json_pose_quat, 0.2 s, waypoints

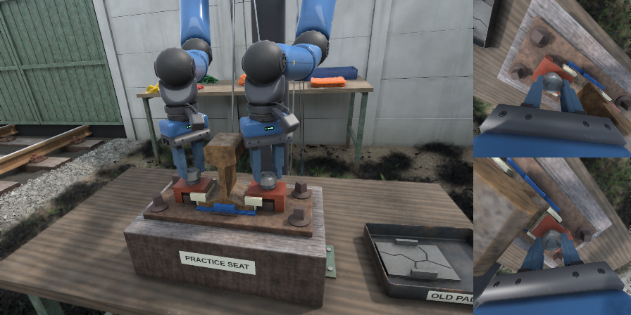R 576 -74 224, 0 0 -100, 82 -58 0, 36. L 573 101 224, 0 0 -100, 44 -90 0, 36. Base. Camera 1072 192 486, -87 -27 -40, -27 96 -7
{"right": {"position": [0.576, -0.074, 0.224], "rotation": [0.000, -0.887, -0.461, 0.000], "gripper": 0.036}, "left": {"position": [0.573, 0.101, 0.224], "rotation": [0.000, -0.974, -0.226, 0.000], "gripper": 0.036}, "base": [0.000, 0.000, 0.000]}

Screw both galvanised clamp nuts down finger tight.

{"right": {"rotation": [0.004, -0.923, -0.386, -0.002], "gripper": 0.000}, "left": {"position": [0.573, 0.101, 0.223], "rotation": [0.000, -0.990, -0.144, -0.004], "gripper": 0.001}}
